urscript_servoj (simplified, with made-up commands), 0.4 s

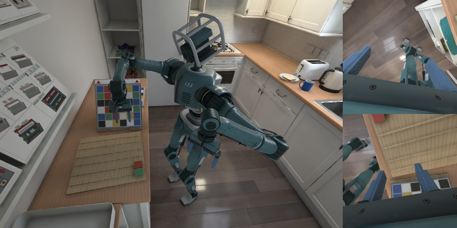R joints 108 14 -101 82 -71 87 -6, 481 -22 260, -1 0 -100, 95 -31 -1, 57. L joints 125 97 -97 128 -75 114 -125, 271 401 295, 0 0 -100, 34 -94 0, 110. Torso joints 474. Base. Camera 622 714 876, -41 -67 -62, -87 50 4
right: servoj([1.8847, 0.2508, -1.7576, 1.4315, -1.2444, 1.5153, -0.1084])
right: rq_move(123)
left: servoj([2.1783, 1.6916, -1.6925, 2.2368, -1.3166, 1.9936, -2.1874])
left: rq_move(0)
set_torso([0.474])
set_base([0.000, 0.000, 0.0000])

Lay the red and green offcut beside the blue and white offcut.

right: servoj([1.7047, 0.0109, -1.8236, 1.2582, -1.3443, 1.3738, -0.0556])
